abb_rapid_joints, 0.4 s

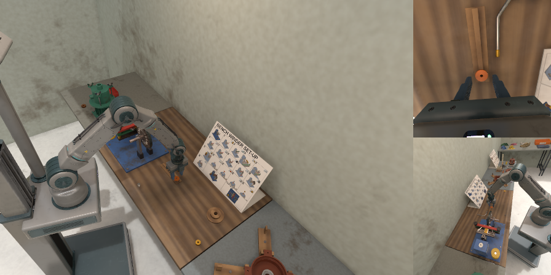R joints -8 44 -4 102 5 34 -108, 574 47 865, 0 0 -100, 94 33 0, 46. Torso joints 559. Base. Camera 325 -854 2033, 30 67 -68, 94 -33 9
MoveAbsJ [-8.5,43.8,-4.3,102.3,5.2,34.2,-108.2], vmax, fine, tool0;
g_MoveTo 45.6;
Set_torso [558.8];
Set_base [0.0,0.0,0.0];

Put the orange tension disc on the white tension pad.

MoveAbsJ [-8.4,45.8,-4.2,102.4,5.5,32.1,-108.5], vmax, fine, tool0;
Set_torso [557.6];
Set_base [0.1,0.0,0.0];
